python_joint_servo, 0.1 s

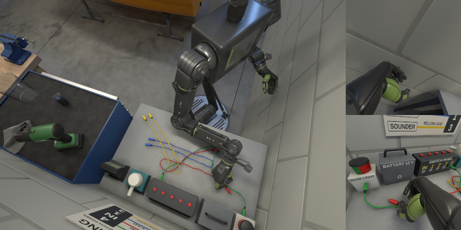R joints 7 23 -14 103 -23 -90 120, 481 -372 42, 56 -7 -83, -11 -99 1, 8, tips 18 30 107, 18 63 108, 6 43 74, -10 40 66, -21 39 59. L joints -55 14 -2 137 -9 -20 100, 274 185 80, 61 -66 -45, -66 -73 18, 27, tips 15 -26 124, 21 -68 126, 4 -68 126, -12 -68 122, -28 -71 109. Torso joints 475. Base. Camera 345 -519 954, -34 19 -92, 62 78 -7
right.servo_j([0.123, 0.400, -0.248, 1.805, -0.402, -1.579, 2.099])
right.gripper.move(0.008)
right.move_thumb(0.018, 0.030, 0.107)
right.move_index(0.018, 0.063, 0.108)
right.move_middle(0.006, 0.043, 0.074)
right.move_ring(-0.010, 0.040, 0.066)
right.move_little(-0.021, 0.039, 0.059)
left.servo_j([-0.955, 0.241, -0.033, 2.386, -0.160, -0.347, 1.740])
left.gripper.move(0.027)
left.move_thumb(0.015, -0.026, 0.124)
left.move_index(0.021, -0.068, 0.126)
left.move_middle(0.004, -0.068, 0.126)
left.move_ring(-0.012, -0.068, 0.122)
left.move_little(-0.028, -0.071, 0.109)
torso.move(0.475)
base.move(0.000, 0.000, 0.000)

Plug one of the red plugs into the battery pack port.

right.servo_j([0.237, 0.378, -0.257, 1.675, -0.342, -1.625, 1.998])
right.gripper.move(0.009)
right.move_thumb(0.018, 0.030, 0.106)
right.move_index(0.018, 0.061, 0.107)
right.move_middle(0.006, 0.044, 0.074)
right.move_ring(-0.010, 0.040, 0.065)
left.move_index(0.021, -0.069, 0.125)
left.move_middle(0.004, -0.067, 0.125)
left.move_little(-0.027, -0.070, 0.109)
